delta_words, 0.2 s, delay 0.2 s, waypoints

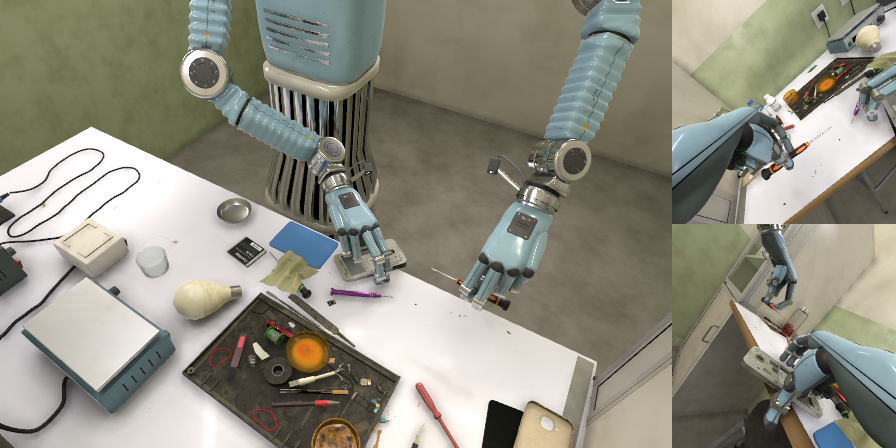R 83 677 540, 13 95 -29, 34 -32 -88, 99, tips 16 31 127, 25 147 128, 7 147 127, -9 63 71, -21 60 63. L 260 589 413, 0 100 0, 58 0 82, 5, tips 16 -78 126, 26 -100 126, 6 -100 127, -10 -64 58, -22 -62 51. Camera 679, 1 72 69, 100 -2 0

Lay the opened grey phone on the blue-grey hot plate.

R right 0 tipaway 0 close 11t500506501i500494500m500495500r500500500l501500500 L right 0 tipaway 0 close 5t503483494i498509498m500509496r500500500l502500500
